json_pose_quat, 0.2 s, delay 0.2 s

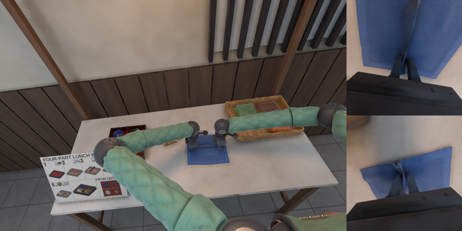R 697 125 816, 0 0 -100, -100 5 0, 17. L 705 296 815, 0 0 -100, -100 5 0, 17. Base. Camera 46 353 1878, 67 4 -74, -6 -99 -10
{"right": {"position": [0.697, 0.125, 0.816], "rotation": [0.000, 0.690, -0.724, 0.001], "gripper": 0.017}, "left": {"position": [0.705, 0.296, 0.815], "rotation": [0.000, 0.691, -0.723, -0.001], "gripper": 0.017}, "base": [0.000, 0.000, 0.000]}

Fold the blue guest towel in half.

{"right": {"position": [0.697, 0.125, 0.812], "rotation": [0.001, 0.691, -0.723, 0.001], "gripper": 0.010}, "left": {"position": [0.705, 0.295, 0.813], "rotation": [0.001, 0.691, -0.723, -0.002], "gripper": 0.010}}
